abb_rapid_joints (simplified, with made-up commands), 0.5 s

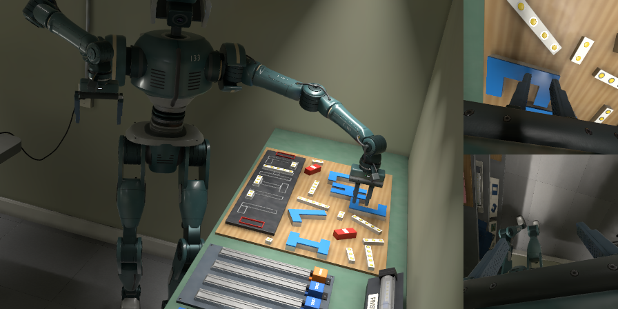R joints -30 133 38 111 -56 78 -138, 406 -265 288, 0 0 -100, 0 -100 0, 110. L joints 80 56 -96 33 -81 78 -48, 495 612 61, -1 1 -100, -41 -91 0, 31. Torso joints 451. Base. Camera 2083 -277 977, -88 23 -42, 20 97 12
T_ROB_R: MoveAbsJ [-30.3,132.7,38.2,110.6,-56.1,77.9,-138.2], v10, fine, tool0;
T_ROB_R: g_MoveTo 110.0;
T_ROB_L: MoveAbsJ [80.0,55.8,-96.3,32.9,-81.5,77.9,-47.9], v10, fine, tool0;
T_ROB_L: g_MoveTo 30.8;
Set_torso [451.4];
Set_base [0.0,0.0,0.0];

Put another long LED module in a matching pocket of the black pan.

T_ROB_R: MoveAbsJ [-29.9,132.5,38.2,111.0,-56.0,78.0,-138.0], v300, fine, tool0;
T_ROB_L: MoveAbsJ [80.1,56.4,-96.3,33.8,-81.6,77.8,-47.6], v200, fine, tool0;
Set_base [100.8,-57.8,2.4];
